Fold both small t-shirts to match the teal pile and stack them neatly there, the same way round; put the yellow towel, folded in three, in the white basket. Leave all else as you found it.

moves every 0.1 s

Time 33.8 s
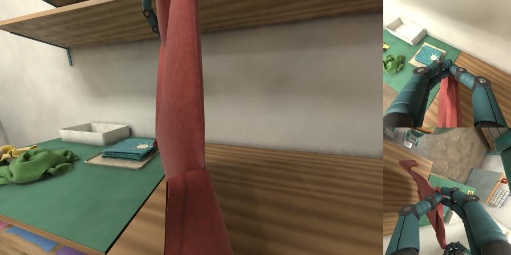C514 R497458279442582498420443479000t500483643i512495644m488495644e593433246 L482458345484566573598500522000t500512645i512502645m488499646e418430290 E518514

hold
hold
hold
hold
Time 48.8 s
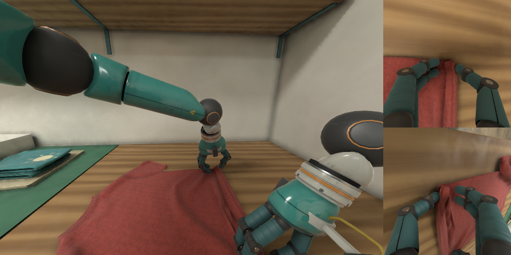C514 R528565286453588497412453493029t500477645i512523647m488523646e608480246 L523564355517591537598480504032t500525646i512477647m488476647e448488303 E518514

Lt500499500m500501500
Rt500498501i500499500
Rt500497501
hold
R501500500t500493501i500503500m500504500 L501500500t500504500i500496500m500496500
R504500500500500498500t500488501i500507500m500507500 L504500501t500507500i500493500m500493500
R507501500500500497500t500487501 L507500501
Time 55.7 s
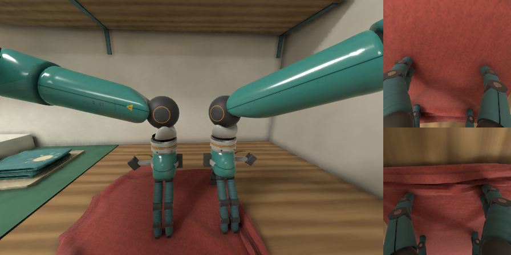C514 R520567321500600500507500400126t500425645i512574646m488574646e565482268 L485568318500600500493500600126t500576645i512426646m488426646e415488301 E518514

R511500501e507498499 Lt500498501
R512500501e508499498 Li500500501
R512500501e508499498
R512501501e508499499
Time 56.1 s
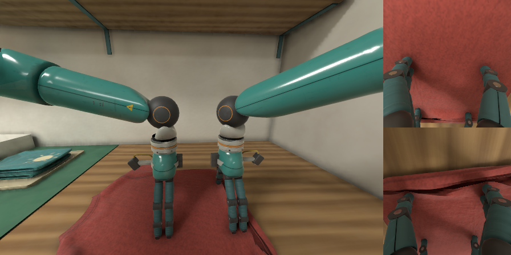C514 R525567321500600500507500400126t500425645i512574646m488574646e569481267 L485568318500600500493500600126t500575645i512425647m488425647e415488301 E518514

R512501501 Lm500502500
R513500501m500499500 Li500501500
R514500502t500501500
R513501502 Lt500498501m500502501
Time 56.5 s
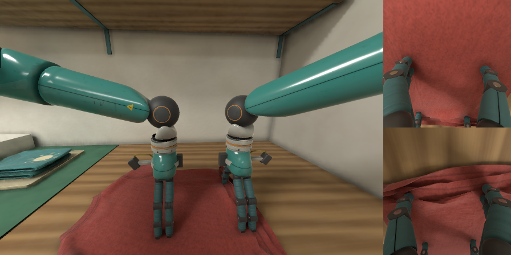C514 R530567321500600500507500400126t500424645i512574646m488574646e572481267 L485568318500600500493500600126t500576645i512425647m488425646e415488301 E518514

R511500502 Li500502500
R511500501i500499501
R512501501m500500501
R512501501
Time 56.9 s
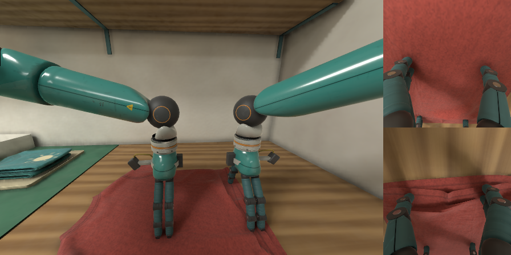C514 R535567322500600500507500400126t500425645i512574647m488574646e575481266 L485568318500600500492500600126t500576645i512426646m488425646e415488301 E518514

R511501501
R511500501 Lm500503501
R511500502500500500500 Lt500497501
R511500502i500500499m500498500 Li500501501
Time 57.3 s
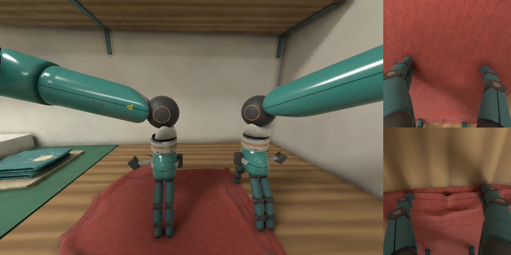C514 R540567322500600500507500400126t500425645i512574647m488575647e578481265 L485568318500600500492500600126t500576645i512426646m488426646e415488301 E518514

R511500502
R512501501 Lt500497502
R512501501i500501500 Li500502501
R511500501
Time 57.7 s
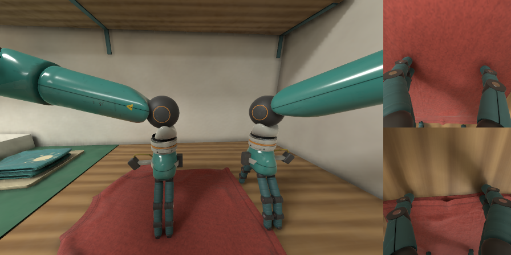C514 R544567323500600500507500400126t500425645i512574646m488573647e581481264 L485567318500600500492500600126t500575646i512426647m488426646e415488301 E518514

R510500501 L499503500m500503501
R508501501e503497499
R506501501m500501500
R504500501 Lt500497500
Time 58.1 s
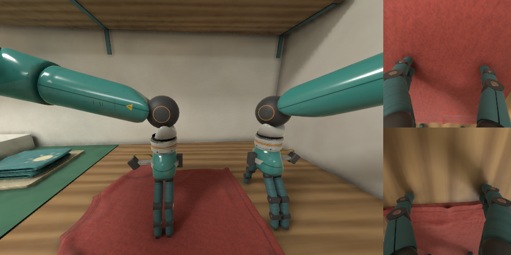C514 R548567323500600500507500400126t500425645i512574647m488573647e583480263 L485567318500600500492500600126t500575646i512426647m488426647e415488301 E518514

R502500501
hold
R500500500 Lt500498501m500502501
Lt500498501
R500499500t500505500i500496500m500495500 L499502500t500494500i500505500m500506500
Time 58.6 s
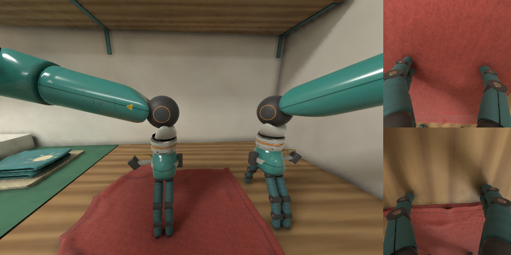C514 R549567323500600500507500400126t500425645i512574647m488574647e583480263 L485567318500600500493500600126t500575645i512426647m488426647e415488301 E518514

R500496500t500513500i500488500m500488500 L499497499t500487500i500512500m500512500
R500491499i500488500m500488500 L499491498i500512500m500512500
R500484497t500510500i500489500m500489500 L500482497t500489500i500511500m500511500
R500480495t500507500i500489500m500489500 L501476495t500493500i500511500m500511500e497484501
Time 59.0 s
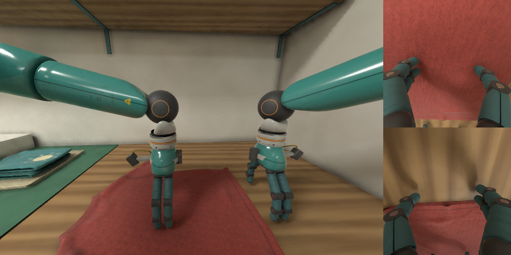C514 R549563322500600500507500400106t500438645i512561647m488561647e585477262 L485563317500600500493500600106t500562646i512439647m488439647e414486301 E518514

R501483492500501500500t500505500i500489500m500489500 L501477492500501500500t500495500i500511500m500511500
R502487490499502500500t500505500i500489500m500489500 L501482490500502500500t500496500i500511500m500511500
R502491487499504500500t500505500i500489500m500489500 L501488489500504500500t500495500i500511500m500511500
R504494485500506500500t500507500i500489500m500489500 L502492488499506500500t500493500i500511500m500511500
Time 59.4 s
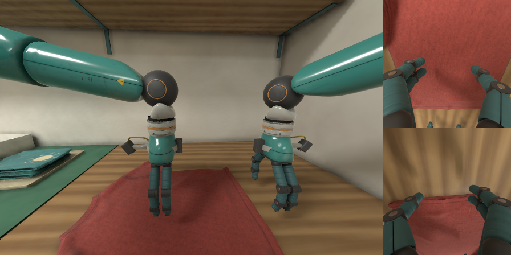C514 R549557318500600500504500400087t500445646i512549647m488548647e589473260 L485555313500600500496500600087t500555646i512452647m488452647e413481301 E518514

R506497482500507500500t500508500i500489500m500489500 L503495486499507500500t500492500i500511500m500512500
R507497480500507501500t500509500i500489500m500488500e515489490 L504495485500507500500t500491500i500512500m500512500
R509497477499507501500t500509500i500488500m500488500e517488488 L505495484500507500500t500491500i500512500m500512500
R510497475499507500500t500509500i500488500m500488500 L505496482500507500500t500491500i500512500m500512500
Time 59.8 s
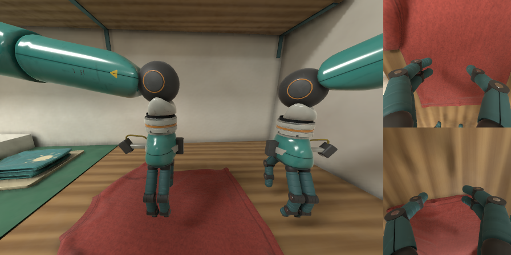C514 R552555310500600501494501400064t500454646i512536647m488535647e596468256 L487553307500600500506500600063t500546646i512465647m488466647e414480301 E518514

R513499472499507500500t500508500i500494500m500495500 L506498480500506500500t500491500i500505500m500505500
R514497470500506500500t500511500i500494500m500494500 L507497480500506500500t500489500i500506500m500505500
R516498467500506500500t500512500 L508497478499507500500t500488500
R517499465500507500500t500501499i500498499m500498499 L508498476499507500500t500496499i500505499m500505499
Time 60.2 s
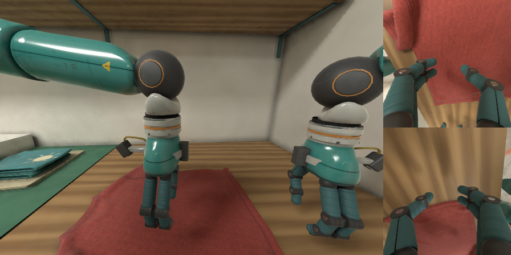C514 R558554297500600501484501401044t500466646i512527647m488527647e605465248 L490552298500600500516500599044t500534646i512473647m488473647e416480302 E518514

R519500462499507500500t500507498i500493498m500493498 L508499475500507500500t500486496i500513496m500513496
R519499461499507500500t500504500i500499500m500499500 L509500475500507500500t500497499i500502499m500502499
R518499463499506500500t500507499i500496499m500496499e520491473 L509500476500506501500t500489498i500506499m500505499
R516500468500505500500t500513497i500492498m500492498e517492476 L508500479500505501500t500502502i500494502m500493502
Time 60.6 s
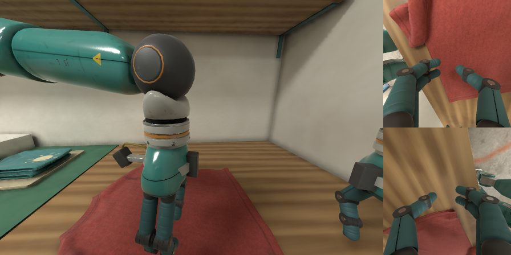C514 R566554281500600500474500403035t500472645i512524646m488524646e615461236 L494551288500600500525500597029t500525644i512479645m488479645e421481303 E518514

R513500475500504500500t500501500i500501500m500501500 L506500484500504500500
R509501482t500498501i500504501m500504501 L503500489
R504499492499501500500 L502499494500501500500
R501500497
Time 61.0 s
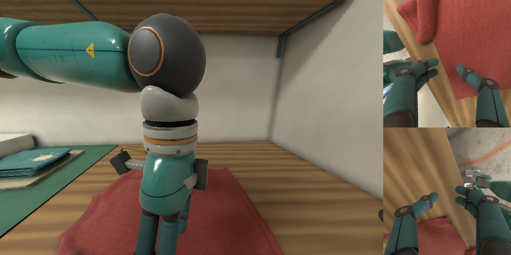C514 R570553273500600500471500404034t500474645i512525646m488524646e620460230 L495551283500600500529500596035t500527646i512475647m488474647e424482304 E518514

Li500499500
hold
B500500501
B498500509
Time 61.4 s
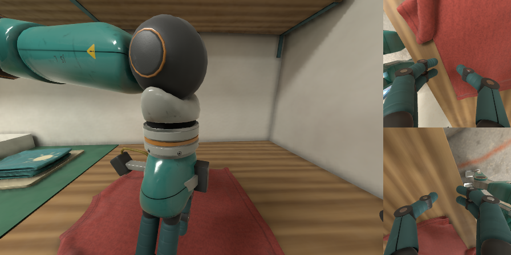C514 R570553273500600500470500405035t500473645i512526646m488525646e620460229 L495551282499600500529500596036t500527646i512474647m488474647e425482304 E517514

B496499524
B493498541
B491497554
B489497563
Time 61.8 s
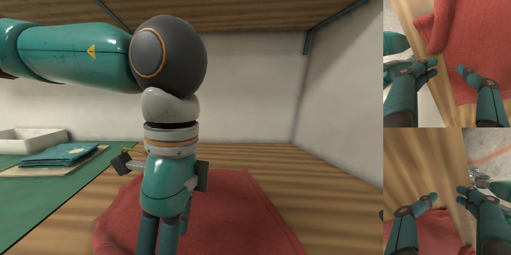C514 R570553273500600500470500404035t500473645i512526646m488525646e620460227 L495551282500600500529500596036t500527646i512474647m488474647e427482306 E517514

B489497568
B489497567
B490497561
B491497551
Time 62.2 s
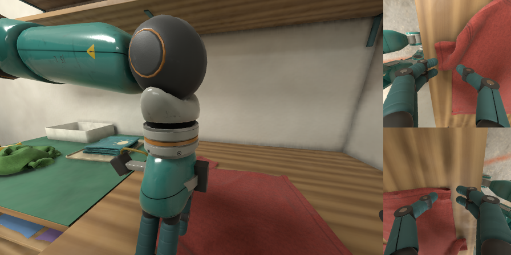C514 R570553273500600500470500404035t500473645i512526646m488525646e620460228 L495551282500600500529500596036t500527646i512474647m488474647e427482306 E518514

B494498538
B497499521
L500500501
hold
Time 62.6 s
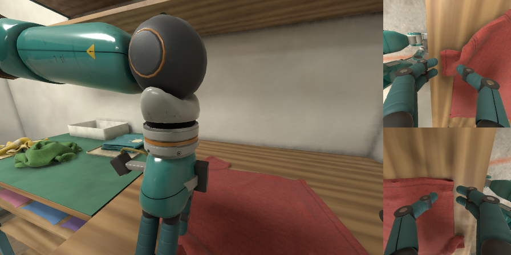C514 R570553273500600500470500404035t500473645i512526646m488525646e620460230 L495551282500600500529500596036t500527646i512474647m488474647e424482304 E518514

hold
hold
hold
hold
R500502500 L500502500
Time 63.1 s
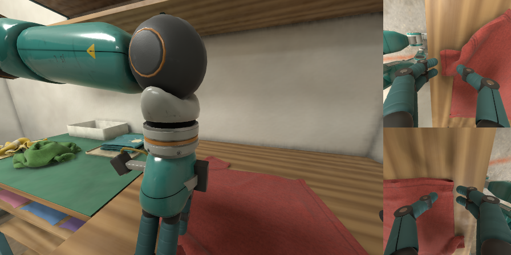C514 R570553273500600500470500404035t500473645i512526646m488525646e620460230 L495551282500600500529500596036t500527646i512474647m488474647e424482304 E518514

R499503500 L500505499
R499505500 L499508498
R498507500 L499510498
R498509500 L499513498
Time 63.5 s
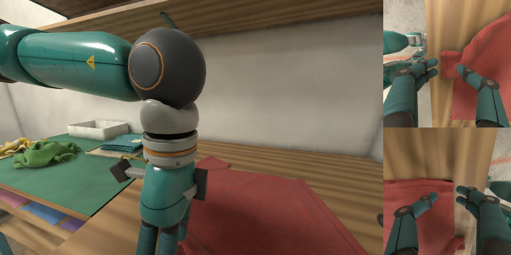C514 R570555273500600500470500405035t500473645i512526646m488525646e619461230 L495554282499600500529500596036t500527646i512474647m488474647e424484304 E518514

R498511500 L500515498
R499513499 L500515498500501500500
R499513499 L499515498
R500513500 L499515499
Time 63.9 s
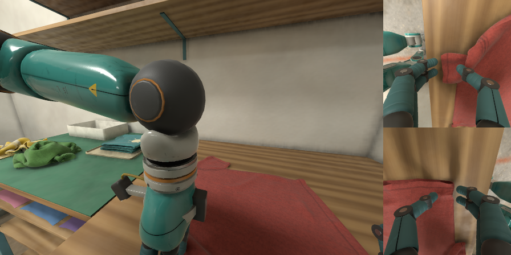C514 R569561272500600500470500404035t500473645i512526646m488525646e619464232 L495560281499600500530500595036t500527646i512474647m488474647e425488303 E518514

R500514500500501500500 L500515500
R500513500 L500514500
R500512500 L500512500
R500509500 L500509500
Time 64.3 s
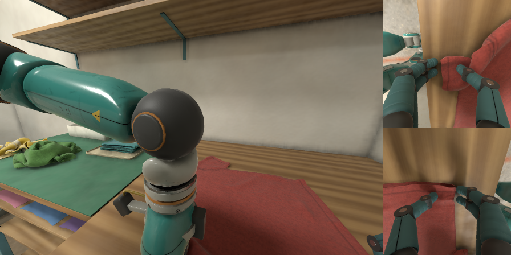C514 R569566272500600500469500405035t500473645i512526646m488525646e618468234 L495566281499600500530500595036t500527646i512474647m488474647e425492302 E518514

R500506500 L500506500
hold
R500504499t500499501
hold
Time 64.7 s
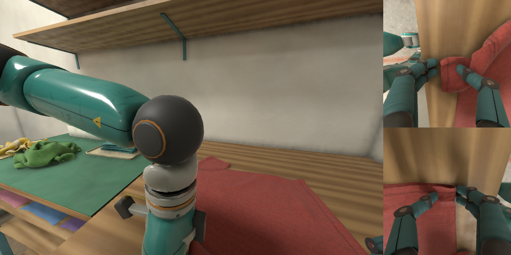C514 R569567273501600501469501405035t500474645i512526646m488525646e618468234 L495567281500600501530499595035t500526645i512474647m488474647e425492302 E518514

L500503499499500500500
Rt500502501i500496500m500496500 Lt500497501i500504500m500504500
Rt500503501i500495500 Lt500496500i500505500m500505500
Rm500496500 Li500505500m500505500
Rt500504500i500495500m500496500 Lt500495500i500505500m500505500
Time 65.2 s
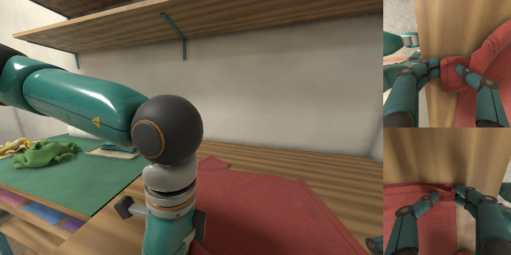C514 R569567273501600501469501405029t500475645i512522646m488522646e618468234 L495567281500600501530499595029t500524645i512478647m488478647e425492302 E518514

R499504498t500499500i500495500m500496500 L499503499i500505500m500505500
Rm500496500 Li500505500m500505500
Ri500495500m500496500 Lt500501500i500505500m500505500
Rt500498501i500495500m500496500 Li500505500m500505500
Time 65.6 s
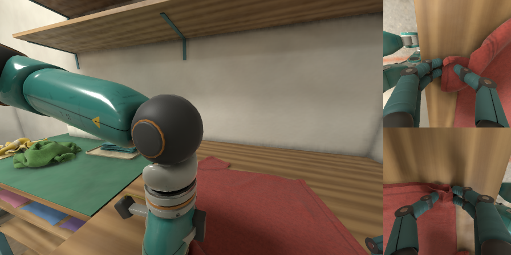C514 R569567273501600501469501405026t500475645i512517646m488518646e618468234 L495567281500600501530499595021t500522645i512483647m488483647e425492302 E518514

Rm500496500 Li500505500m500505500
Ri500495500m500496500 Li500505500m500505500
Ri500495500m500496500 Lt500502501i500506500m500505500
Ri500495500m500496500 Li500506500m500505500
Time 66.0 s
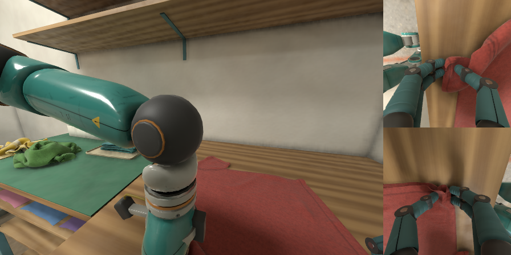C514 R569567273501600501469501405021t500475645i512512647m488514646e618468234 L495567281500600501530499595017t500523645i512489647m488489647e425492302 E518514

Ri500495500m500495500 Li500506500m500505500
Ri500495500 Li500506500m500505500
Ri500495500m500495500 Li500506500m500505500
Ri500495500m500495500 Li500506500m500506500
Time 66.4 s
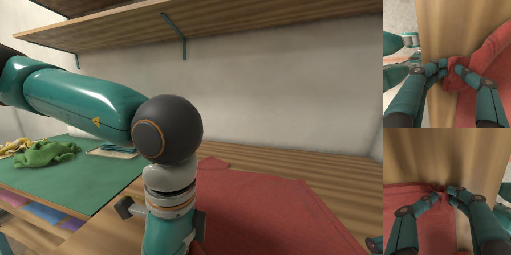C514 R569567273501600501469501405016t500475645i512506647m488509646e618468234 L495567281500600501530499595012t500523645i512495647m488494647e425492302 E518514

Ri500495500m500495500 Lm500506500
Ri500495500m500495500 Lt500495499i500505498m500505498
Rm500495500 Lt500483495i500512494m500511494
Rt500500501i500499500m500499500 Lt500474489i500518489m500517489
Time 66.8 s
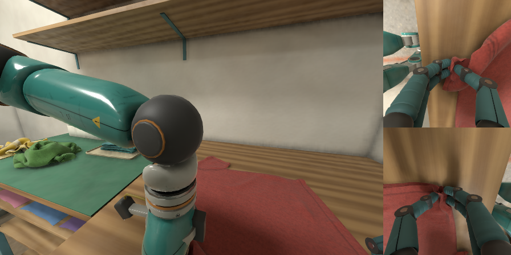C514 R569567273501600501469501405011t500474645i512501647m488503647e618468234 L495567281500600501530499595001t500519644i512502645m488501645e425492302 E518514

Rt500510498i500492496m500493496 Lt500476489i500518489m500517490
Rt500521493i500485491m500486492
Rt500527489i500480488m500481489 Lt500479490
hold
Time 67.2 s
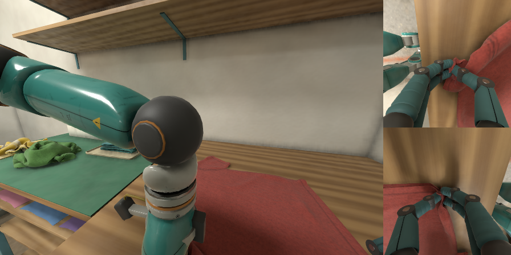C514 R569567273501600501469501405000t500482643i512496644m488497643e618468234 L495567281500600500530500595000t500515643i512503644m488503644e425492302 E518514

Ri500484491m500485492
hold
Rt500521490
hold
Rm500486492
hold
Rt500522490
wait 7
R500501499 L499498498
R500500499 L498495497
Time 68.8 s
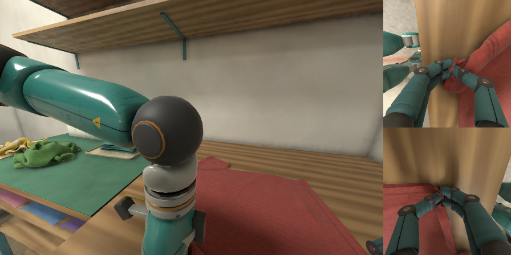C514 R569567273501600500470501405000t500482643i512495644m488496643e618468234 L495567281500600500530500595000t500515643i512503644m488502644e425492302 E518514

R500498499 L497490497500501500500
R500495499 L497485497m500516491
R501493500 L498481498500502500500
R501493500 L498480498
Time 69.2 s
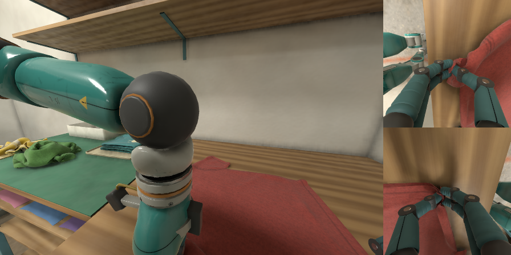C514 R569565273500600500469500405000t500482643i512496644m488496644e619467233 L494561280500600500532500595000t500515643i512504644m488502644e424489303 E518514

R501493500 L498480499500502500500e498484502
R501493500 L498479501500502500500
R501492502499500501500 L499479503499504500500
R501492503498500501500 L500479506499505500500
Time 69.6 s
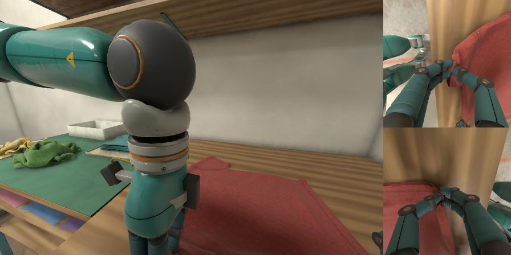C514 R570562273500600499470499405000t500482643i512496644m488496644e619465232 L493552280500600500536500593000t500515643i512504644m488503644e422482303 E518514

R502493505497500501500 L501479509500505501500
R502493506497500501500 L502480511500504501500
R502494507498500501500 L503483513499504500500
R502496506498500501500 L503486514500504500500
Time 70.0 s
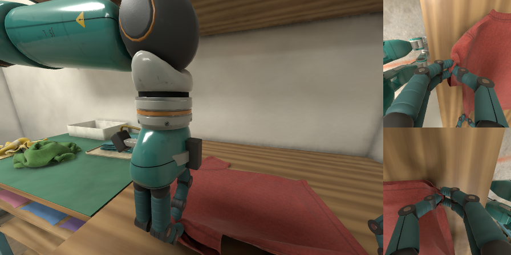C514 R570559275498600496470496405000t500482643i512496644m488496644e618464233 L494543284500600500542500591000t500515643i512504644m488503644e422476304 E518514

R503498506497500501500e496497505 L504488515500504500500
R503498507496500500500 L506489516500504500500
R503497508497500500500 L506490518500504500500
R503498508497500501500 L506492520500504500500
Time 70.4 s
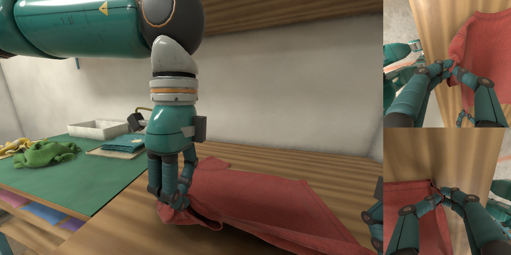C514 R572557278498600491470491405000t500482643i512496644m488496644e617463235 L496539291500600500547500588000t500515643i512504644m488503644e422474304 E518514

R503498507497500501500 L507492521500504500500
R503499507496500501500 L507493522500504500500
R503499508496500501500 L507494522500504500500
R502500508497500501500 L506496522500504500500
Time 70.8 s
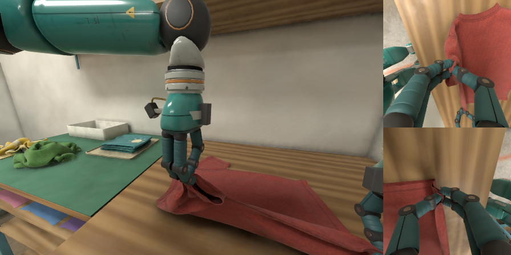C514 R573557281496599486470485406000t500482643i512496644m488496644e615464237 L499535301500600500552500585000t500515643i512504644m488503644e424472304 E518514

R502500507497500501500 L506498521501504500500
R502500507497500501500 L507501520501504499500
R502501506498500501500 L507504520500504499500
R502502506498500501500 L506506520500503500500
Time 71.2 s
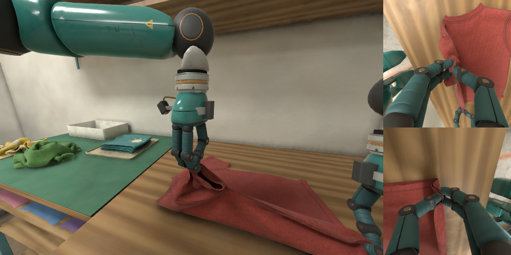C514 R573557284494598482470481406000t500482643i512496644m488496644e614466239 L502535310500600500558500582000t500515643i512504644m488503644e427473304 E518514

R503503507498500501500 L506508520500503500500
R503503507497500501500 L506510519500503500500
R502503506497500500500 L506512519501504500500
R501503506498500500500 L506513519501504500500
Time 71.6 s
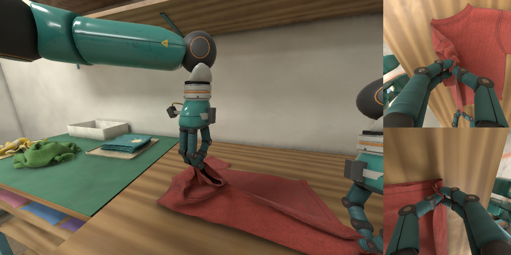C514 R574558287493597478471477407000t500482643i512496644m488496644e612468242 L504540318500600500562500579000t500515643i512504644m488503644e431475305 E518514

R502504506498500501500 L506514518500503500500
R502504505498500501500 L505515517500503500500
R502504505497500501500 L505515517501503500500
R501504505 L505514516501504500500
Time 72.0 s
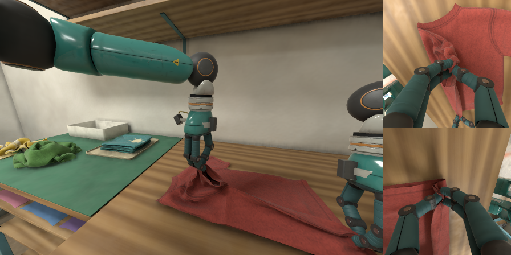C514 R575559289492596475471473408000t500482643i512496644m488496644e610470244 L507546326500600500565500576000t500515643i512504644m488503644e435479305 E518514

R501505505498500500500 L505515514500504500500
R502505504498500500500 L504515513500503499500
R502505504498500501500 L504517513500503499500
R501505504498500501500 L504518512500503500500
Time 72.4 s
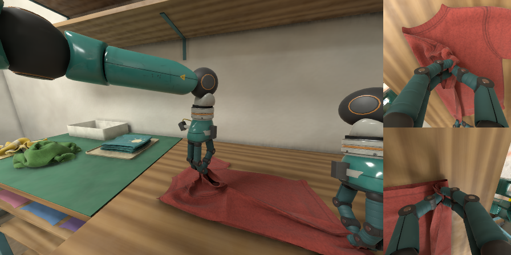C514 R576561291491596472471470409000t500482643i512496644m488496644e608473246 L509552331500600500569500572000t500514643i512504644m488503644e439483305 E518514

R501505504498500500500 L504519511501503500500
R501506503498500500500 L503519511501503500500
R501506503498500501500 L502518509500503500500
R501505502498500501500 L502515507500503500500
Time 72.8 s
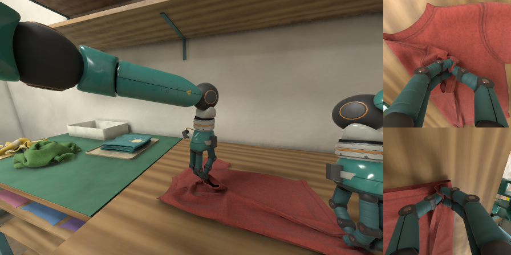C514 R576564292490594469471467410000t500482643i512496645m488496644e606476248 L510560336500600500572500569000t500514643i512504644m488503644e444487304 E518514

R501503502 L502511505
R500502501 L502508503500501500500
L501505502500501500500
R500501500 L500502501
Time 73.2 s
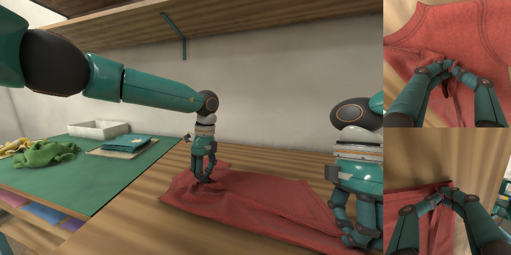C514 R576564293490594468472466410000t500482643i512496645m488496644e606477248 L511564338500600500574500567000t500514643i512504644m488503644e446489303 E518514

hold
R500500500499500500500
R500500500
hold
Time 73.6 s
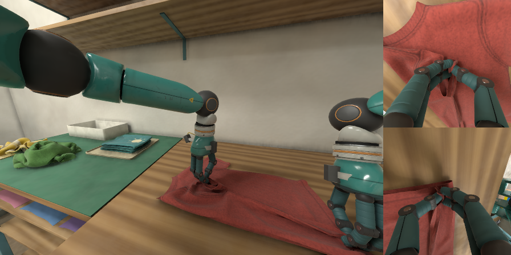C514 R576564293490594467472466410000t500482643i512496645m488496644e605477249 L511564338500600500574500567000t500514643i512504644m488503644e446489303 E518514

hold
hold
R500500500501500500500 L499497498
R500499499 L499494497500499500500
R499498498502500499500e502493499 L498490495500498500500
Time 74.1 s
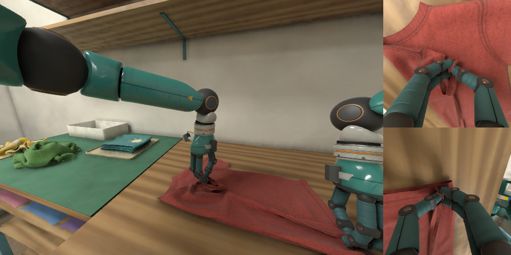C514 R576564292490594468472467410000t500482643i512496645m488496644e606477248 L510562337500600500573500568000t500514643i512504644m488503644e445488304 E518514

R499497498502500499500 L498487492500498500500
R499496497502500499500 L497484490500497500500
R499496496503500500500 L497482489500497500500
R499496496503500500500 L496482488500497500500
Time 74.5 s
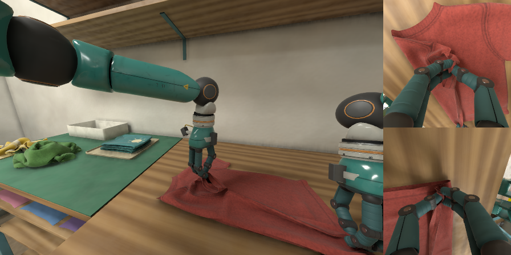C514 R576563291491596472471471409000t500482643i512496645m488496644e608474247 L509555332500600500571500571000t500514643i512504644m488503644e441485304 E518514

R499496496503500499500 L496482487500497500500
R499496497503500499500 L496483487499496500500e491487501
R499495496503500499500 L496482488499496500500
R498495496503500499500 L496482487500497500500
